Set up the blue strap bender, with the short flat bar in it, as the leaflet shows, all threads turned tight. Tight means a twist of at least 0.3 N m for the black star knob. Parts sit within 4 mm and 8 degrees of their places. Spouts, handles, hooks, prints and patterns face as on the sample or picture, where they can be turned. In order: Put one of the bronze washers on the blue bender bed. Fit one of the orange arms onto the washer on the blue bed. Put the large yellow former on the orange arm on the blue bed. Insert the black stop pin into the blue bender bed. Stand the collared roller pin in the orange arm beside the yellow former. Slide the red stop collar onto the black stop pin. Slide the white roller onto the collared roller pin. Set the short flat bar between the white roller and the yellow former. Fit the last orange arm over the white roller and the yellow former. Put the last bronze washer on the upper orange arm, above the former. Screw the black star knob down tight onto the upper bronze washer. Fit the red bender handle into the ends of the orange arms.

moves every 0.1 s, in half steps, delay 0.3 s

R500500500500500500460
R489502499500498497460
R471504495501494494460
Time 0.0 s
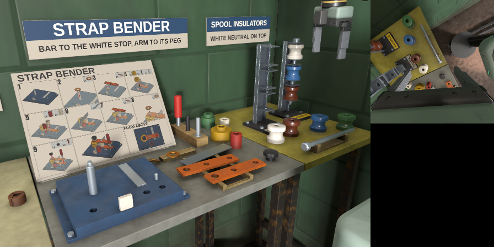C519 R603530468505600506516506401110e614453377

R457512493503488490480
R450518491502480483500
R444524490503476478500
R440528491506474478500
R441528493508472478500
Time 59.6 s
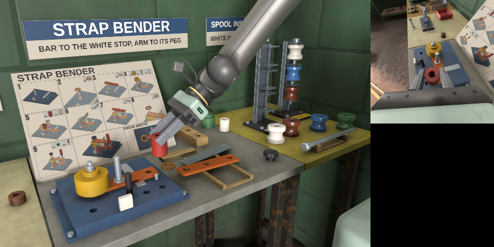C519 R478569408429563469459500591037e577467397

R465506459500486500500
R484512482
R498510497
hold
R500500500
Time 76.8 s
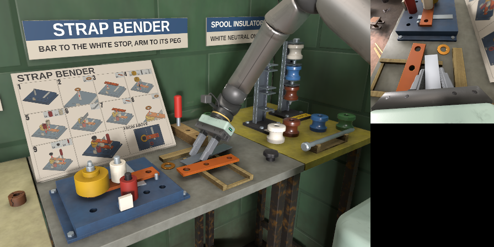C519 R506601447447572455435500576037e573490427

R473462485500516500500
R461466480500526500500
R456472476500534500500
R453478476500538500500
R453478476500538500500
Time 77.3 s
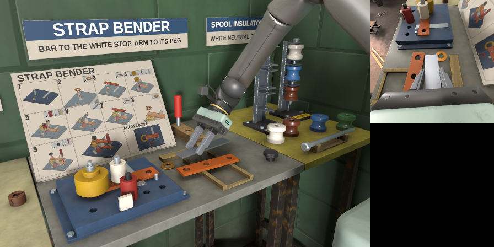C519 R502593445444572460442500582037e574485423

R452480477500536500500
R452482477502536499500
R453484476502536499500
R455482474500536500500
R455482474500538500500
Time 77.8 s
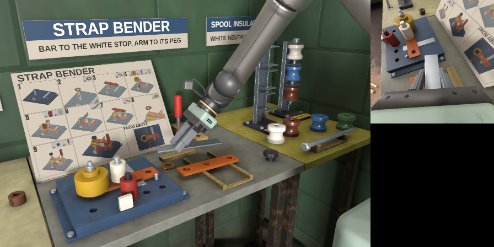C519 R489587439433572482474500597037e574477413

R454482477501538502500
R455484474500536500500
R456486476500536500500
R456484476500538500500
R455482474500538500500
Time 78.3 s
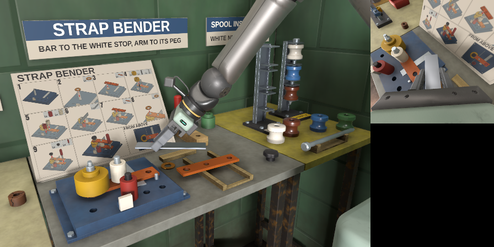C519 R476583432431572506509500600037e571473403

R456482476500538500500
R456482476500538500500
R456480476501538502500
R456482476503538500500
R456482476503536500500
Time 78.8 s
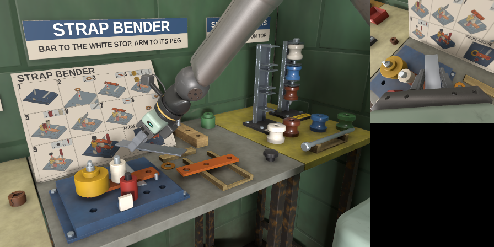C519 R464579425438573529543501590037e559473380

R456482476501538502500
R457482475500538500500
R459486474500536500500
R464494477501530502500
R468504479501522502500
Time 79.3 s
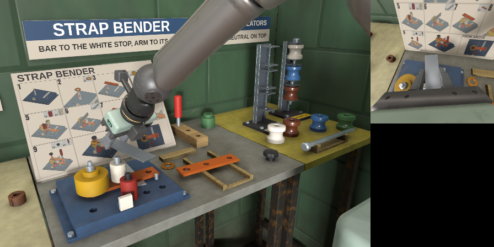C519 R453575418452573549572500570037e549481355

R479510486500512500500
R492512496
R500508500
R501504502
hold
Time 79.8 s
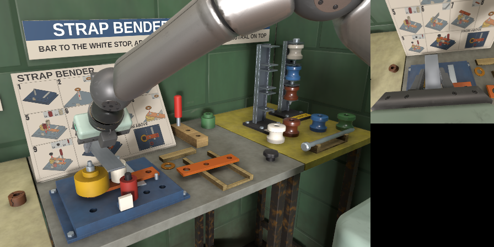C519 R445575412463572558585500553037e541492345

hold
hold
R500508500
R502516499
R502522499
R500522500
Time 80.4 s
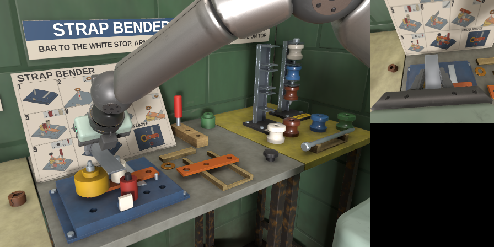C519 R445576413463572558584500554037e541493345

R500518500
R500510500
R500504500
R500502500
hold
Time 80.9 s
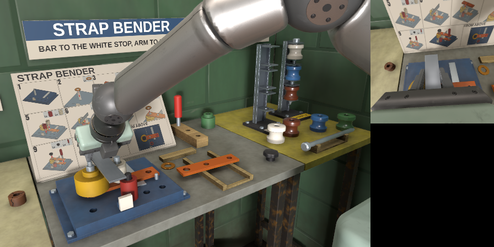C519 R445581413463572558584500554037e539496345

hold
R500500500500500500512
hold
hold
hold
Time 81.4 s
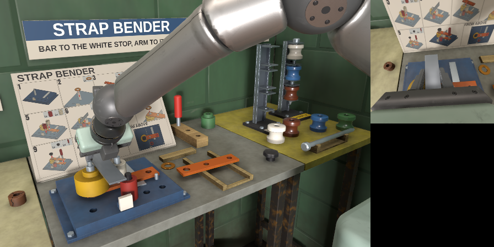C519 R445582412463572558584500554038e539496345

hold
R500500500497502505500
R500498503491502512500
R498498504485500520500
R498498504478498524500
R498498504478498527500
R498496504477498528500
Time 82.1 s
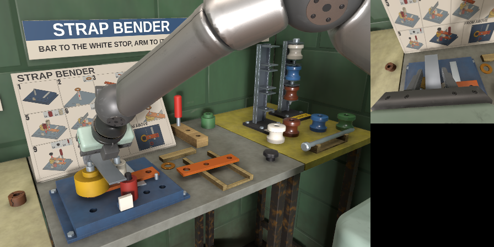C519 R445582413460572557585505553049e539495345

R498498504477498528500
R498498507475498530500
R498498504476498531500
R499496506478498530500
R498498504477496528500
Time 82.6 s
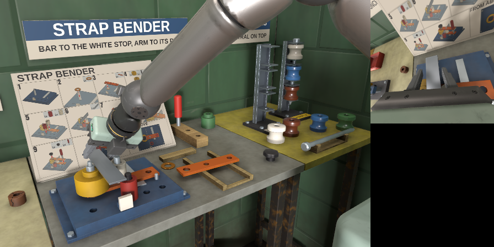C519 R444581414441570541579537549049e543487356

R498498507478496530500
R501498504478496530500e514498573
R500498500478496530500
R502496503476496531500
R503500500478496530500
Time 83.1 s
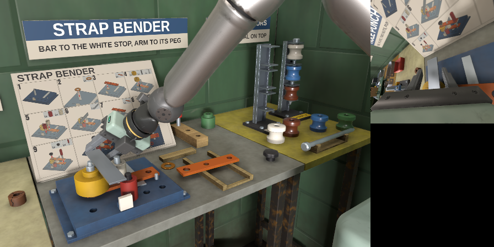C519 R444581416422558525563567539049e547483374

R501500502479496529500
R501500502479496529500
R502500503483496524500
R501500502490496516500
R500500500495498509500
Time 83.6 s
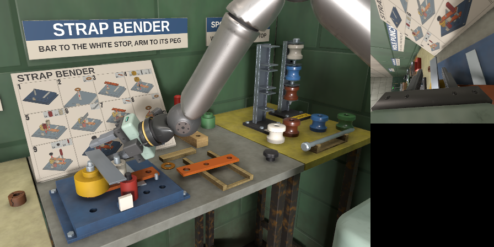C519 R444580416408537512539589524049e548486389

hold
hold
hold
R500500500500500500460
R500500500500500500460
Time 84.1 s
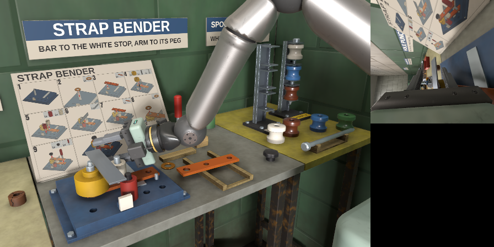C519 R444580416404525507526595516049e547489395

R500500500500500500469
hold
hold
hold
R500500500502500496500
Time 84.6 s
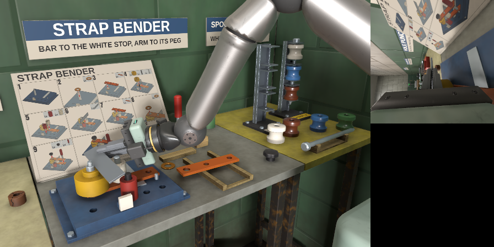C519 R444580416403525507526595516003e547489395

R502496503505500491500
R502492503510500484500
R501488502516500478500
R500486500516500472500
R500484500517500469500
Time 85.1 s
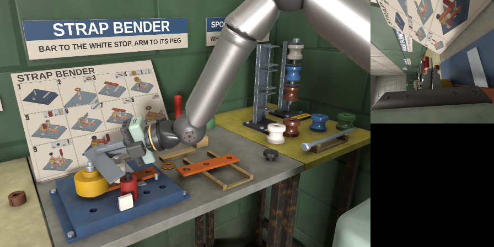C519 R445580416404528508529594518003e548488394

R498486501518500471500
R499488498518500471500
R500490500519500470500
R500490500518502468500
R500494500518502468500
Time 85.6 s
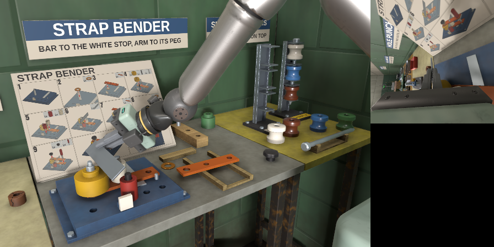C519 R445576417414549514551580532003e552481386

R499494498519500470500
R499494498518500471500
R499496498518500471500
R500498500519500470500
R500498500518500468500
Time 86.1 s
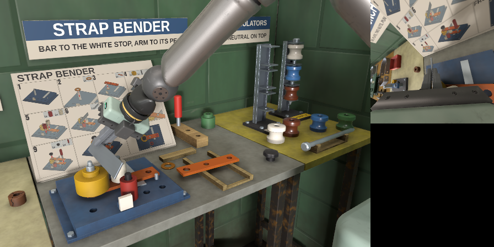C519 R445575417432569525571554545003e552479378

R500496500518500468500
R499498498518500471500e474524477
R499500496517500474500
R499498498516500478500
R501498502510502484500
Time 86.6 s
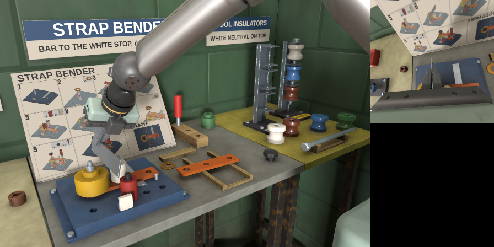C519 R444574417454580538582522552003e548482374

R500500500505502491500
R500500500502500496500
hold
R500500500499500498500
hold
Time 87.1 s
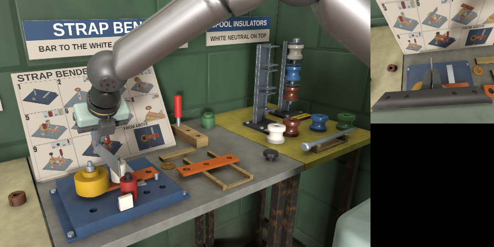C519 R444574416469582549585501553003e543488370

hold
R503508500500502500500
R504518502502504499500
R505518503
R507512502
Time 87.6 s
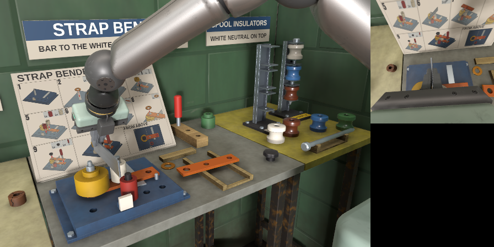C519 R444574416470582548585500553003e542488370

R506514501
R502522499
R499532498
R499538498500498500500
R500534497
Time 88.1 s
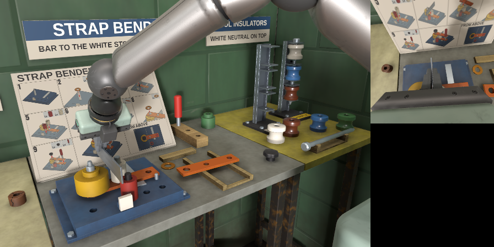C519 R445578417471582550586499552003e541489369

R502522496499498498500
R502512496
R502508499
R502504499
hold
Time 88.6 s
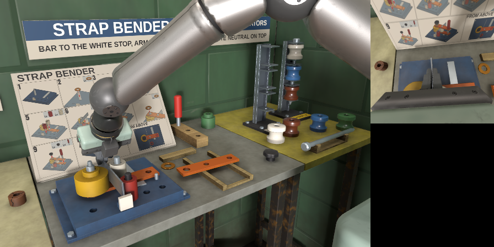C519 R445587416471582549585499553003e539493369

hold
R500502500500500500540
R500502500500500500540
R500502500500500500540
R500500500500500500513
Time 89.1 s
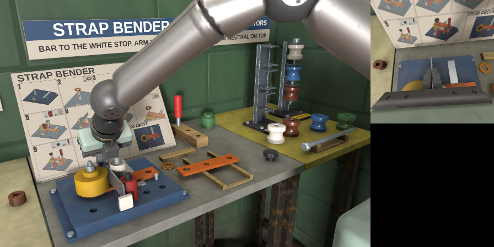C519 R445587416471582549585499553003e538493369

hold
hold
R500498500
R500494500
R500488500
R500480500
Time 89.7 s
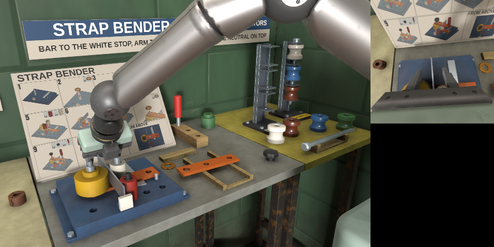C519 R446588416471582549585499553052e538493368

R503474500501498502500
R516462498501490502500
R533452497502480503500
R546456504504472505500
R553472512505466503500
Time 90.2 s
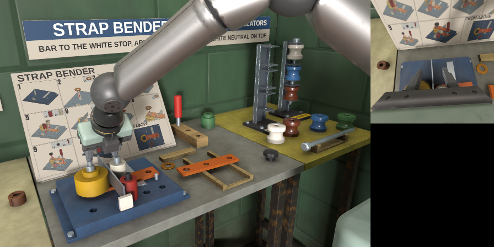C519 R446583416469582549584499554052e540491369

R556482517505466503500
R558488518504466505500
R558492518504466505500
R557496521504466505500
R556498520502466506500
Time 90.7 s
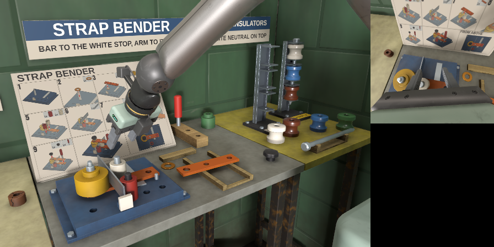C519 R460574419453578541565499576052e555475371

R559500520502466506500
R559502520502466506500
R558502518502466506500
R557504521502466506500e542488551
R559508520501466507500e535494549
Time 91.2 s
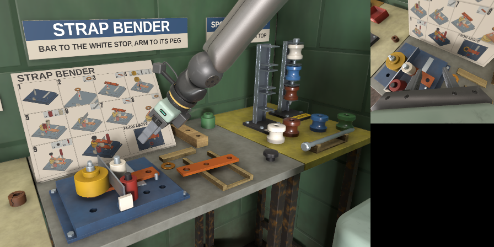C519 R476573424438574526538499593052e568467378

R559510520499466506500e526498540
R558510518499464506500e518502536
R559512520499464506500
R559516520498466507500
R558520518498466507500
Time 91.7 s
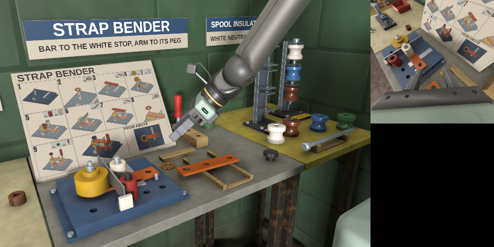C519 R492574430428570504506499600052e578464390

R558524518498466507500
R556528517498466507500
R551532513498466507500
R540538512498472504500
R529540508498478504500
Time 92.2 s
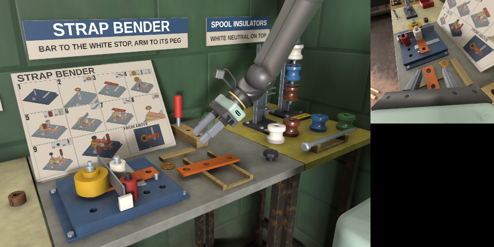C519 R508580435427565479473500596052e580467402

R515532503
R506522501500496500500
R500512500500498500500
hold
R500502500
